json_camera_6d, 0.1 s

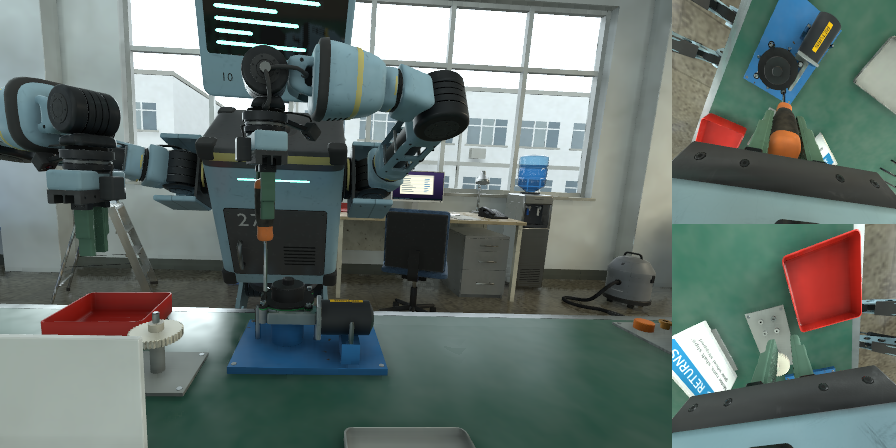R -389 36 546, -4 99 14, -3 -14 99, 19. L -115 -22 553, -3 99 15, 36 15 -92, 29. Base. Camera 318, 4 -99 -15
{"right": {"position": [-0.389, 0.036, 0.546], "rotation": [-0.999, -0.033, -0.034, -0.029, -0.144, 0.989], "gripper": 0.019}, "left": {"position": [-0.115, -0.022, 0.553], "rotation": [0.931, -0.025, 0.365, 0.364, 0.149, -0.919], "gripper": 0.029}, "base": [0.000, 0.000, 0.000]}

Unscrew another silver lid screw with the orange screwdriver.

{"right": {"position": [-0.389, 0.036, 0.546], "rotation": [-0.999, -0.033, -0.033, -0.028, -0.144, 0.989], "gripper": 0.019}, "left": {"position": [-0.115, -0.022, 0.552], "rotation": [0.990, 0.053, -0.134, -0.141, 0.143, -0.980], "gripper": 0.000}, "base": [0.000, 0.000, 0.000]}
